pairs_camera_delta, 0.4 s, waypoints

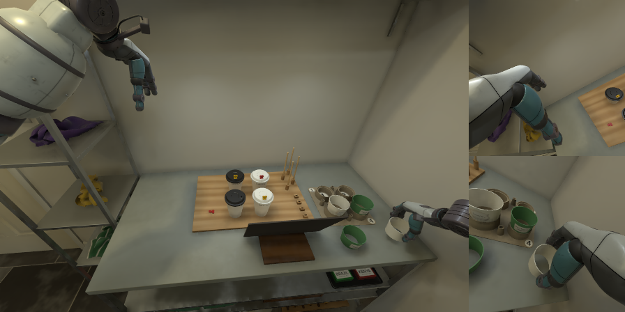R 670 287 743, 1 81 59, 30 -56 77, 73, tips 21 11 154, 34 105 155, 9 105 155. L -277 -185 581, 0 81 58, 12 58 -81, 119, tips 22 14 152, 30 -130 154, 6 -130 154. Base. Camera 750, 0 -81 -58

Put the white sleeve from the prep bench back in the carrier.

R: position x=-19 y=-84 z=+2 rotation rx=-0.4 ry=-0.1 rz=+0.4 grip=-3 thumb thumb_x=+1 thumb_y=+1 thumb_z=+0 index index_x=+0 index_y=-2 index_z=+0 middle middle_x=+0 middle_y=-1 middle_z=+0 | L: position x=+0 y=+0 z=-1 rotation rx=+0.1 ry=+0.1 rz=-0.2 | base forward=+0 left=+0 turn_left=+0.0
